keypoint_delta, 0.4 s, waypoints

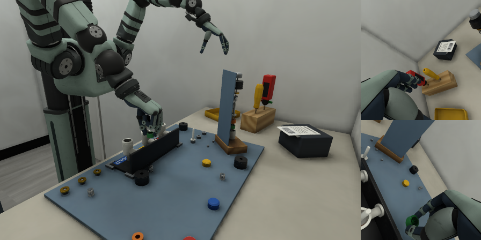R -76 232 533, 1 100 1, 97 0 -26, 8, tips 13 24 105, 13 53 105, 6 37 55, -8 35 49. L 139 33 929, 0 100 0, -96 0 27, 81, tips 13 10 103, 18 -89 104, 3 -89 105, -11 -90 102. Base. Camera 352, 1 34 94, 100 -2 0

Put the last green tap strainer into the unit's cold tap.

R440495505506499499491499502t500506498i500495498m500500501r500500500 L500500501500500499500500499 B500500500
